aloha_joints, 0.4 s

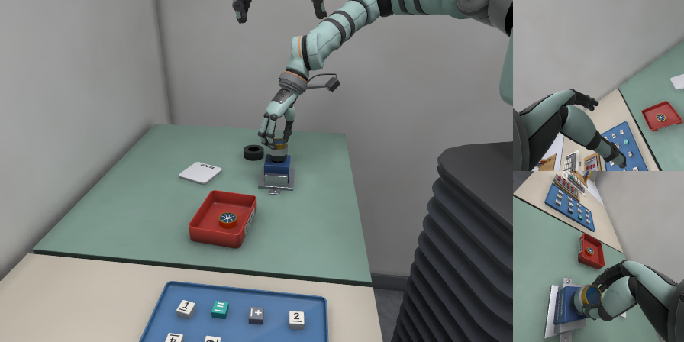R joints 24 86 -41 118 81 -40 18, 413 -324 102, 0 0 -100, 82 57 0, 30, tips 12 16 104, 18 59 105, 3 58 105. L joints 118 31 -76 93 113 -107 123, 463 -71 397, 0 0 -100, -100 0 0, 81, tips 13 10 103, 18 -89 104, 3 -90 105. Torso joints 287. Base. Camera 558 409 448, -11 -86 -49, -99 13 0
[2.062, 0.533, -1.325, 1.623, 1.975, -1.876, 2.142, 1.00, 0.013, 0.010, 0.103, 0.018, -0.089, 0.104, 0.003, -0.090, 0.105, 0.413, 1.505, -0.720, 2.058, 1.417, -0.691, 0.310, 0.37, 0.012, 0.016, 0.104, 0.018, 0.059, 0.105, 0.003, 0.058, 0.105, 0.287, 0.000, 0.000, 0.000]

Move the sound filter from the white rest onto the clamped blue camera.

[2.062, 0.533, -1.325, 1.623, 1.976, -1.876, 2.142, 1.00, 0.013, 0.010, 0.103, 0.018, -0.089, 0.104, 0.003, -0.090, 0.105, 0.427, 1.527, -0.713, 2.071, 1.448, -0.701, 0.307, 0.45, 0.013, 0.013, 0.105, 0.018, 0.063, 0.106, 0.003, 0.062, 0.105, 0.287, 0.000, 0.000, 0.000]
